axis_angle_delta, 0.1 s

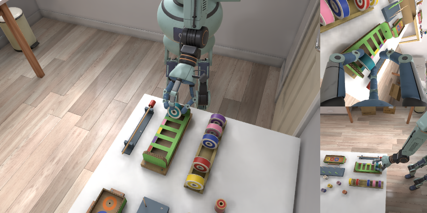R 571 -29 96, 74 -23 -63, 3 -92 38, 47, tips 0 -34 146, 21 12 144, -31 18 147. Camera 1127 25 757, -64 -12 -76, -11 99 -6

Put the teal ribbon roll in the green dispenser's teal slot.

position: 0.0 0.2 0.0; rotation: -0.03 0.04 1.00 0.2; gripper: 2.9; thumb: 0.0 1.2 -0.3; index: -0.4 -0.2 -0.1; middle: 1.2 -1.2 -0.5
